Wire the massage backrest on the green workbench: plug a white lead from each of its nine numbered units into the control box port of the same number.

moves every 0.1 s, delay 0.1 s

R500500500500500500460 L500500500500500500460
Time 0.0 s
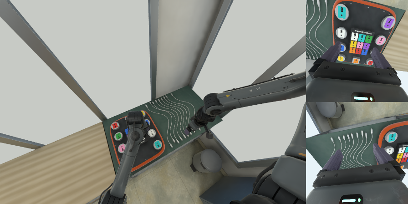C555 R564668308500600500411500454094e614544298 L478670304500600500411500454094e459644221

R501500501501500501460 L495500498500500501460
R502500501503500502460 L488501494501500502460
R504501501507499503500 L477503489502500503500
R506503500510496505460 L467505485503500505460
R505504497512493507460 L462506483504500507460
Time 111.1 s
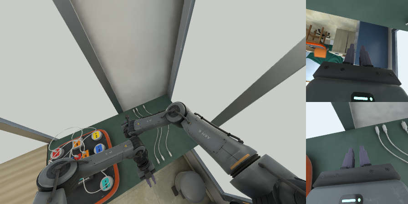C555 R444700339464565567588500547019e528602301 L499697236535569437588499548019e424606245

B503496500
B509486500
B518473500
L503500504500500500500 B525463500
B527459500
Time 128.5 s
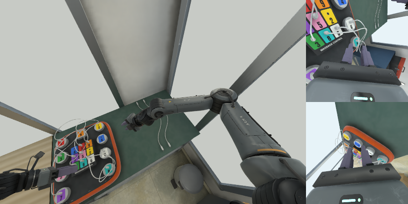C555 R454658315432572512562566458026e575592315 L405658253567571522574433491026e373575171

R497500535524492495500e492490503 L548500495476501496500
R496500531524491494500e488488503 L551500495476501499500
R495500527524491492500 L554500495476501501500
R495500524523492490500 L557501495476500503500
R493500522522493489500 L559500496476500505500
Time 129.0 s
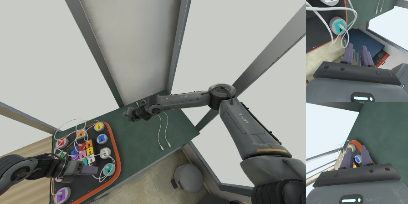C555 R452658333437570534574567500026e568587316 L433658250569571488572434522026e375575193

R493500520522493488500 L560500495477500507500
R492500516521493487500 L562500495478500509500
R492500512520493485500 L561500496479500512500
R491500509518493484500 L560500497481501513500
R491501506516494485500 L555501498484501513500e539508553
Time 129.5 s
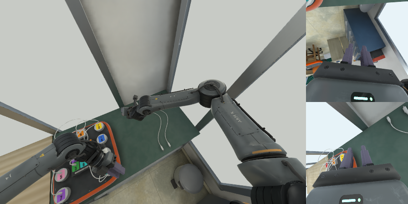C555 R447658342448567553585540534026e553582316 L466658248557571458581462545026e389581223

R492505503514495486500e469493494 L550505497486500512500e541507548
R492515501511496488500 L543514496489500511500
R492525502509497489500 L537524496491500511500
R493539502507497490500 L531535496493500509500
R493545503506497492500 L525542496495500507500
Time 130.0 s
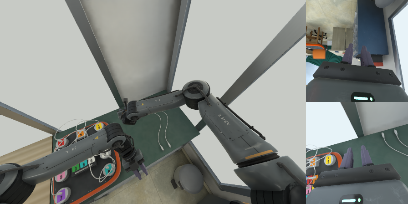C555 R443664344458565563588512546026e540582312 L489664247542570442586489549026e407586242

R495549503504498495500 L516546495497500505500
R497549503503499497500 L509546495498500504500
R498547503 L504544496
R499542502 L502539498
R499531501 L500529499e510511500
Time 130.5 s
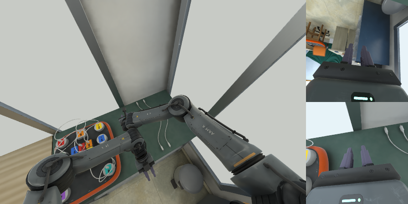C555 R441690346462564567587499549026e528596304 L497688244536569437587500549026e423600248

R500519500 L500518500e507503502
R500508501500500500500 L499508501
R501503501
hold
hold
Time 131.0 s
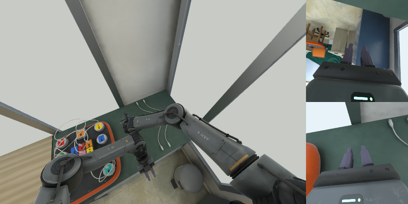C555 R440699346462564567587500549026e526603300 L497697244536570438587500550026e427603248

hold
R500500500 Le501492504
Le503485507
Le504484508
Le504488506
hold
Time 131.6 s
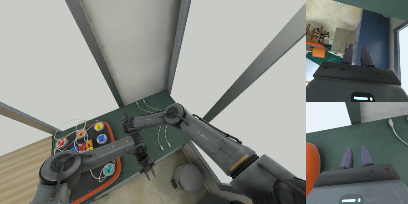C555 R440699346462564567587500549026e526603300 L497697244536570438587500549026e428598250

hold
hold
B502497500
B507488500
B514476500
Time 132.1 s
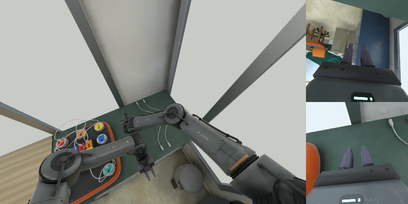C555 R440699346462564567587500549026e526603300 L497697244536570438587500550026e428597251

B522464500
B527456500
B530452500
B530451500
B527455500
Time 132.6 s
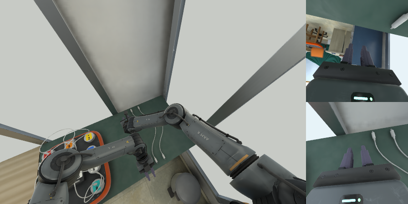C555 R440699346462564567587500549026e524603297 L497697244536570438587500550026e427597248

B522463500
B516474500
B508487500
hold
hold
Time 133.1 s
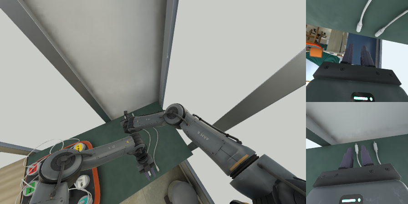C555 R441699347462564567587500549026e526603300 L497697244536570438587500549026e428597251

hold
L501500501
hold
hold
hold
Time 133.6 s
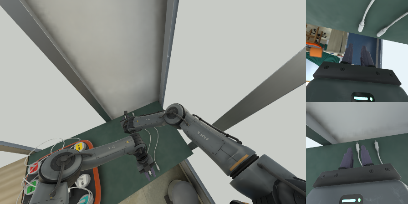C555 R440699346462564567587500549026e526603300 L497697244536570438587500550026e428597251

Le502495502
Le505487506
Le508482509
Le509481508
Le509483507
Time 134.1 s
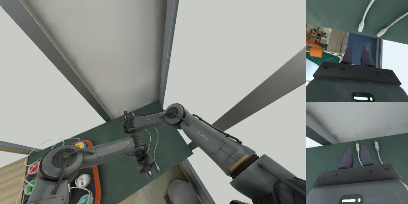C555 R440699346462564567587500549026e526603300 L497697244536570438587500549026e432590254

Le509485506
Re507507501
Re513514501
Re515516501
Re515515500
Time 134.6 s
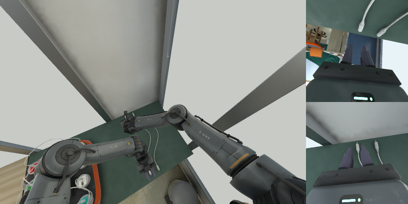C555 R440699346463564567587500549026e530607300 L497697244536570438587500550026e434586255

Re514517498
R499502502 L498502503
R497505505 L497506506
R494509510 L495512509
R492514512500501500500 L493516512
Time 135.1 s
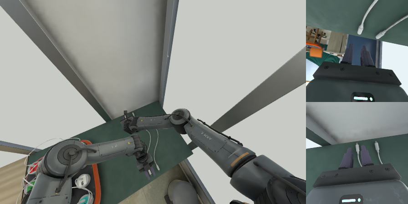C555 R440701348463564567587499549026e533612299 L496699246536570438587500550026e434587255

R493516511 L493519511
R494516508 L495520509e514512501
R498513505 L498516505500501500500e513509501
R500509502500500501500 L499510502e507508500
R500505501 L499506500500500500500e502505499
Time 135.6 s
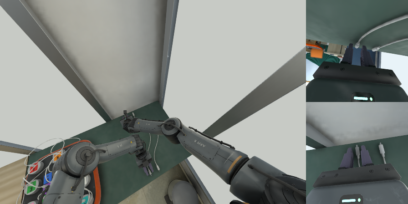C555 R437708353463564567587500548026e523617289 L494708250535569437587500549026e441593256

Le501501500
hold
R499501500500500500474 L500501501500500500474
hold
hold
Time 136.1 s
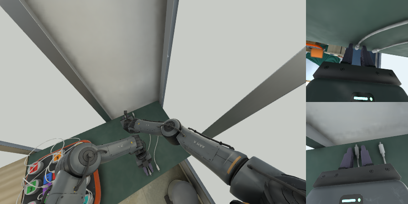C555 R437709353463564567588500548026e523618288 L494709250535569437587500549026e442595255

hold
hold
L500501500
hold
hold
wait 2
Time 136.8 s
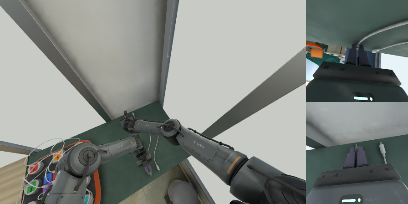C555 R437709353463564567587500548010e523618288 L494709250535569437587500549010e442595255

R501494500 L500493499
R501485500 L500484499e489491500
R500474501 L500475501e483488498
R500471501 L500471501e482489498
R499474501 L500474500e483490496
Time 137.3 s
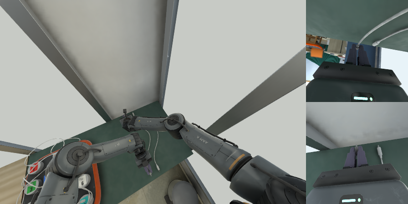C555 R437701353463564567588500548010e527614294 L494701250535569437587500549010e437591255

R500481500 L500481499e488495497
R500490499 L500489499e494499499
L500496500500500500500e498499500
R500500500 L500500500
hold
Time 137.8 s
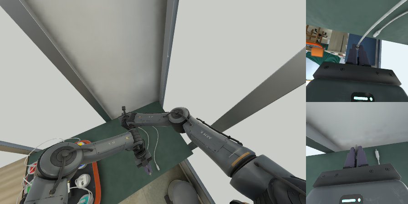C555 R437695353463564567588500548010e530610299 L493694250535569437587500549010e432588254

B500502500
B500510500
B500524500
B500538500
B500548500
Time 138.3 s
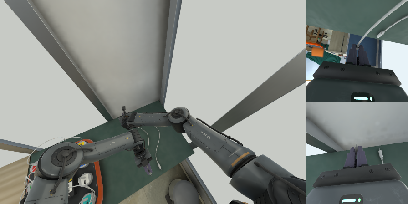C555 R437695353463564567587500549010e530610299 L494694250535569437587500549010e432588254

B500551499
B500547499
B500536500
B500520500
hold
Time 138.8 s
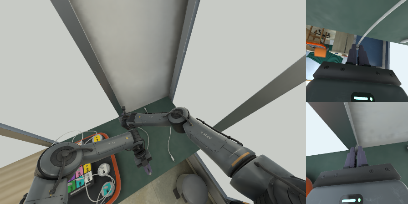C555 R436695352463564567588500548010e531610299 L493694250535569437587500549010e432588254

hold
hold
hold
hold
hold
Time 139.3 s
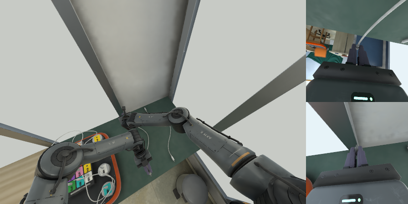C555 R437695353463564567587500548010e530610299 L493695250535569437587500549010e432588254

hold
hold
L500500500
hold
R500497500 L500497500
R500493500 L499493500
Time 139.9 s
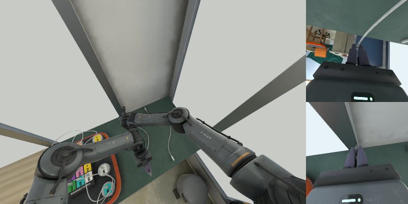C555 R437695353463564567587500548010e530609299 L494694250535569437587500549010e431588254

R500485501499501501500 L495485500501500499500
R500475502498501503500 L490475500502500497500
R500467502497502505500 L482468501502500495500
R500463502496503506500 L475463502503500494500
R500461501494503508500 L469461501505499492500
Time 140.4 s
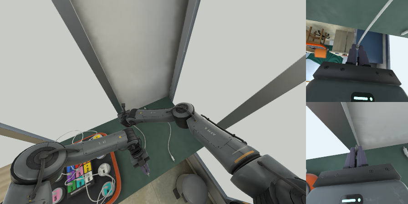C555 R437684353461564566588505547010e535605304 L489684250538570439587495549010e423581252

R500461501492504510500 L463460501507499490500
R500462500490505512500 L456462502509500489500
R499465498489506513500 L451466503511500489500e456474458
R499472497487508514500 L446472502513500488500e452486449
R499482495485509515500 L441481502515500487500e457494446
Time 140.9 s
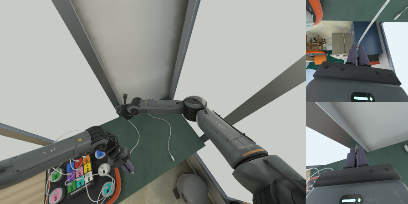C555 R437663353454566559588529536010e546601310 L467664252551570451584472547010e398564234

R498491492483509516500 L438491502517500488500e462502445
R498497488482509516500 L438497503520499489500e469510444
R498500485481509515500 L439500503521499491500e475509448
R496501482480510513500 L441501504522500493500e483509455
R496501480480510512500 L443501504523500495500
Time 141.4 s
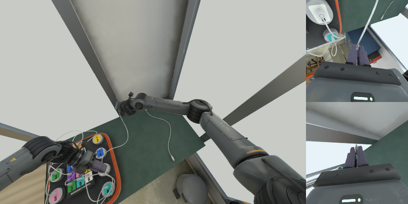C555 R436658348443568546579561506010e553607309 L434658253567570477574441533010e379565204

R495500477479510512500 L445500504524500497500e490507460
R495500474479510511500 L447500504524500499500e493507464
R494500473479511509500 L450501503523500502500
R493500472478511508500 L451500502523500504500
R493500470478511507500 L453500501523499506500
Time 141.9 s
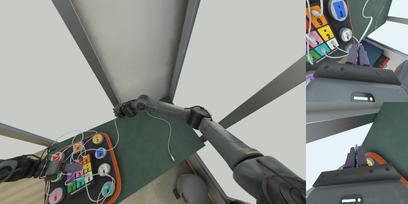C555 R434658335436571531562571465010e554616304 L404658255570571508571429503010e374569184

R493501467478511506500 L456500500522499507500
R492501463478511505500 L458500500521500509500
R489500460478511503500 L461500501520500511500
R487500458478511502500 L465500502519499513500
R485500457478511502500 L470500502517499515500
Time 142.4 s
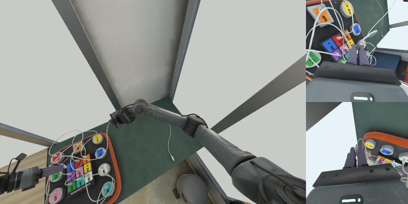C555 R429658316434573514543553427010e549625297 L380658255559571538580446476009e374571168

R484500457479511501500 L476500502515499515500
R484500460481511499500 L482500502513500515500
R483501464483509499500 L487501502511500514500
R483504468485508499500 L492503502509500513500
R484509472487507498500 L496508501507499512500
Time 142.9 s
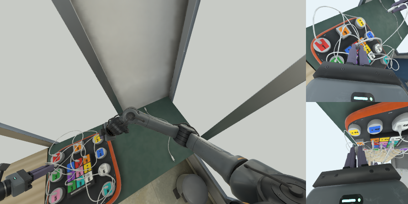C555 R420659292434575498524518405010e535631285 L367659256537572559592480466010e376573154

R485513476490506498500 L499512501505499510500
R486517481492505499500 L502516502504500508500
R488520486494504499500 L505518503503500506500
R490521491496502499500 L506519503502500504500
R493520494498501500500 L505518503501500503500
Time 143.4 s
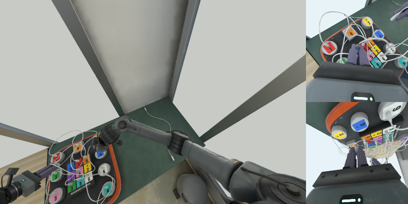C555 R412666281436577492515502401010e530633279 L368665257526572565594497465010e376575152

R496519497499501500500 L503517502
R498516499 L503514501e499506506
R499510500 L501509500e500506502
R500505500 L500505499
L500502500
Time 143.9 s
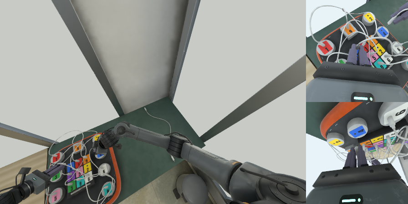C555 R410675279436577491514500401010e529634276 L369674258524572565594500465010e376578155

hold
hold
hold
hold
R500502500 L501503500
R500505500 L501506500
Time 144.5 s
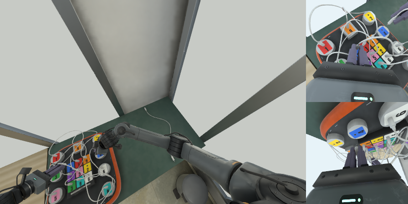C555 R410676279436577491514500401010e529634276 L369674258524572565594500465010e376578155

R500509500 L500509499
R500511500 L500511499
R500513500 L500513500
R501514500 L501513500
R501512500 L501512499
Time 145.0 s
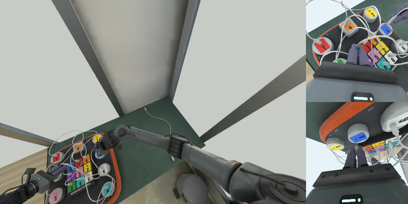C555 R410681279436577491514500401010e530635276 L369680258524572565594500465009e375579158

R501510500 L501510499
R501509500 L500509500
R501507500 L500507500
R501506500 L500506499
R501506500 L501506498
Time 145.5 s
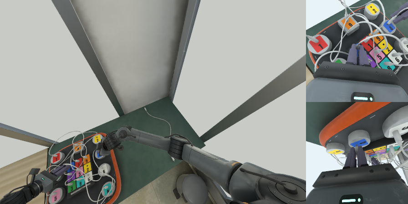C555 R410686279436576491514500401010e531636275 L369684258524572566594500465009e375581161

R502506500 L501506498
hold
R502504500
hold
L502505498
R502507500 L502508498
R503510500 L502511498
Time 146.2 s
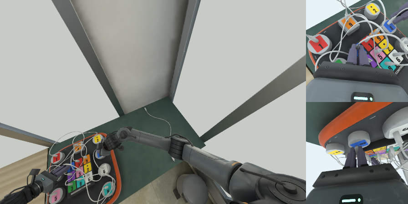C555 R410687279436576491514500401010e531636275 L369685258524571566594501465009e375582161

R504512500 L503513497
R505513500 L503515495
R506513499 L503514495
R507514499 L504514494
hold
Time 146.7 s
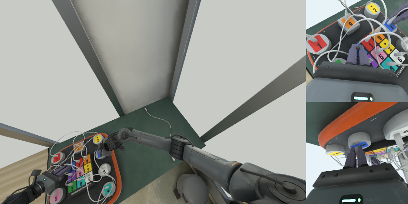C555 R410688279434575491514500401010e532637274 L370686258525570567594501465010e375583161

R507515499
hold
hold
R505509499 L503509496
R502504500 L502505498
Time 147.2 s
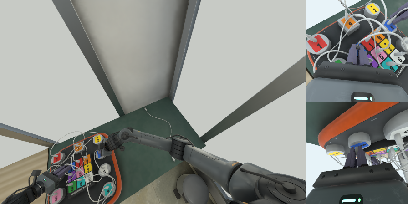C555 R410688279434574491514500401010e533637274 L370686258525570567594501465010e375583161

R501501500 L501502499
R500499500 L501499500
hold
R500499501
L500499500500500499500
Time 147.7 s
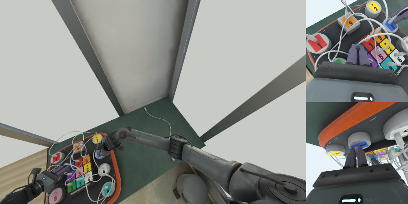C555 R410687279436577491514500401010e530636274 L369686258524572565594500465010e375582162

hold
hold
R500499500500500500510 L501500500500500500510
R500500500500500500509 L501500500500500500509
hold
hold
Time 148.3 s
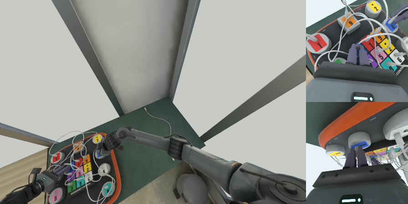C555 R410688279437577491514500401010e530636274 L369686258524572565594500466010e375582162

hold
R501500500 L500500499
R504496501e505500505 L498497496
R508491501e508501506 L497491492
R512483502 L496483488
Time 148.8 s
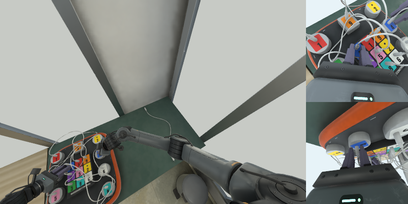C555 R411686280436577491514500401019e532636276 L369685257524572565594500465019e375581159

R514476501500500500500 L495476486
R513470502 L494472487
R510467502 L495469490
R506469503 L496470494
R504472504501499500507 L498473498500500498507
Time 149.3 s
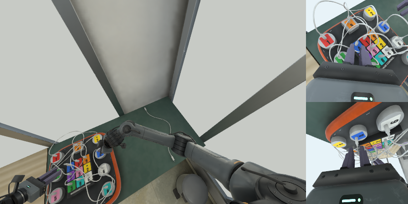C555 R417673280436577491513500401019e535636278 L367672251524572565594500466019e378577149

R505474507503498500500 L501476500499500497500
R507477511504498501500 L503478500498500496500
R508483515505497501500 L505483499498500494500
R509489518507495501500 L508489500497499492500
R510494522509494501500 L511496501495499491500
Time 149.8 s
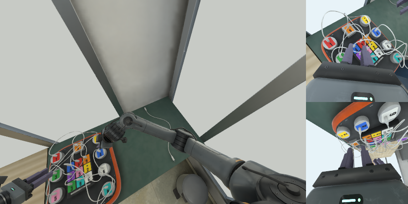C555 R421659286436576494518508402026e536632284 L368659250529572563594492466026e379575144

R511499526511493502500 L515499501495499490500
R511501529513492502500 L519500501493499488500
R512501531515492501500 L524501499491499487500
R511499534517491500500 L528500501490499486500
R511500535518490500500 L533500500488498485500
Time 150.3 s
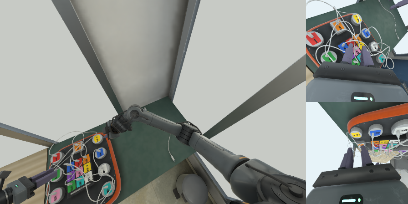C555 R426658300434575502529528409026e543630290 L376658250542572556591470470026e378575148

R511500536520489500500 L538500500485498485500e494495517
R512500535521489499500 L541500499484498486500
R510500533521489497500 L542499500483498487500
R509500530520489496500 L545501499482499488500
R508500527520489496500 L547500500481499490500
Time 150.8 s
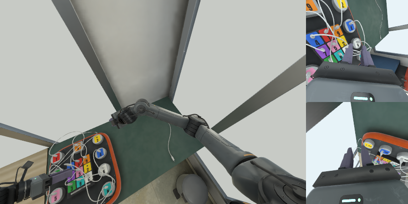C555 R433658321434573518549560437026e553622299 L400658250561571535578439489026e375574159

R507500525521489495500 L549500500480498491500
R507500521521490494500 L551500500479498493500
R506500518521490493500 L552500501479499494500
R506500515520490492500 L554500502479499496500e500499540
R506500514520490491500 L555500502478498498500
